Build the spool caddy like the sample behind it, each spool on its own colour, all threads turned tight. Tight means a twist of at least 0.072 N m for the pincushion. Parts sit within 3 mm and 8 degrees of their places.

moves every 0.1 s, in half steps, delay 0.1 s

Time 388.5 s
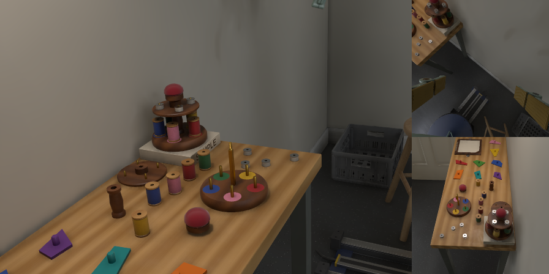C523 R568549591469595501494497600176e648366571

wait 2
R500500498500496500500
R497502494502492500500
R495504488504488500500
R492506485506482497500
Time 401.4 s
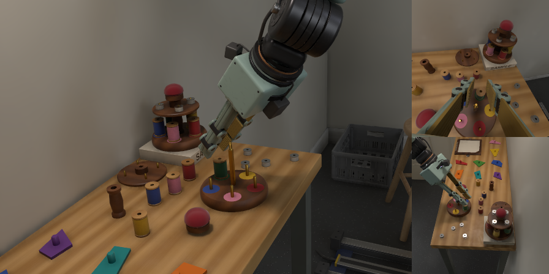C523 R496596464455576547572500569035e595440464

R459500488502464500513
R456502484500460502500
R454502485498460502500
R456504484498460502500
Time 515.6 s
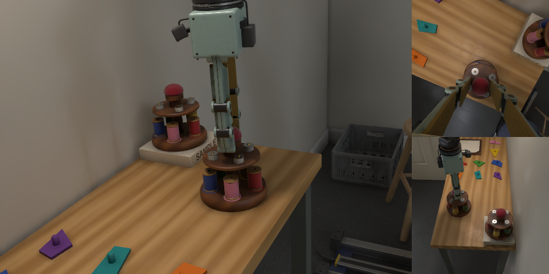C523 R503588455500600500514500599056e588430491

R500500500500440500500
R500500500500472500500
hold
R500500500500500500482
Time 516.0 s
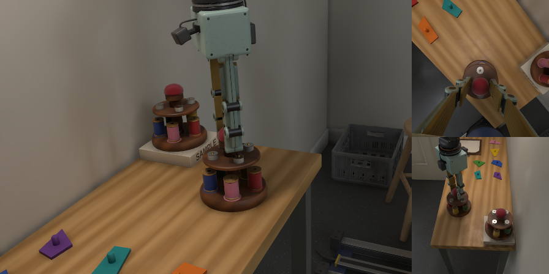C523 R503588455500600500479500598056e588430490

hold
hold
hold
hold
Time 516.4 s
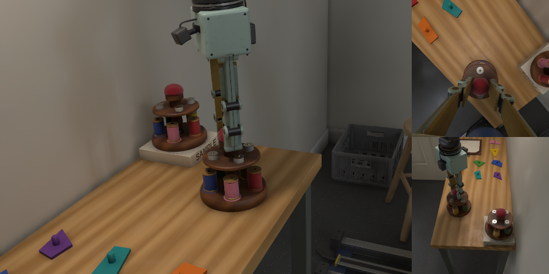C523 R503588455500600500479500598046e588430490

hold
R502500500500502500500
R502500500500524500500
R502500500500556500490
R500500500500578500500
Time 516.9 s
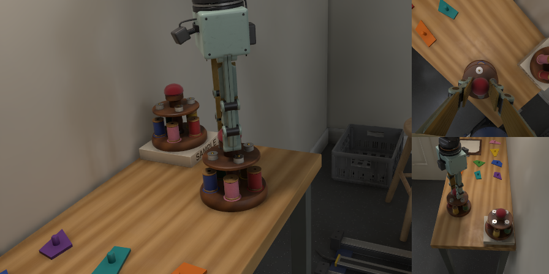C523 R503588455500600500490500599045e588430490

R500500500500586500500
R500500500500586500500
R502500498500584500500
R502500498500584500500
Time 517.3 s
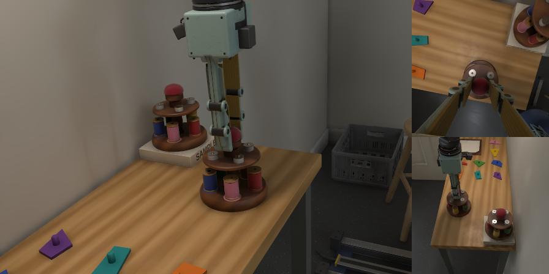C523 R503588455500600500548500588045e588430491

R500500498500584500500
R500500498500584500500
R500500498500584500500
R500500496500584500500
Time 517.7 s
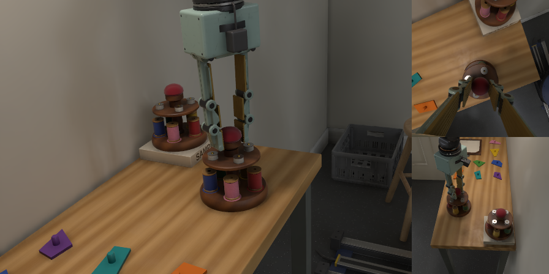C523 R503588455500600500586500551045e588430491

R500500496500584500500
R500500496500584500500
R498500496500584500500
R498500496500584500500
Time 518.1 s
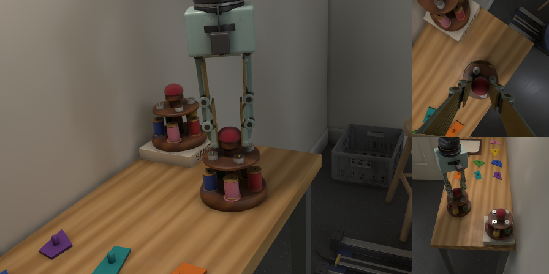C523 R503588455500600500599500486045e588429491

R498500496500584500500
R498500496500584500500
R498500496500584500500
R498500496500584500500
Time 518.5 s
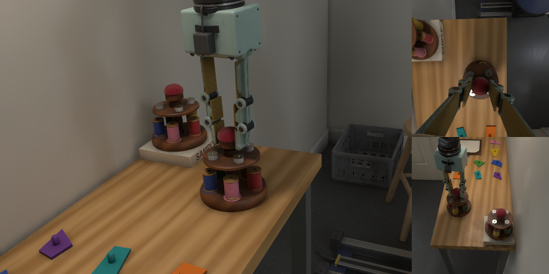C523 R503588455500600500574500432045e588430490

R498500496498584500500
R496500496498584502500
R496500498500584502500
R496500498500586500500
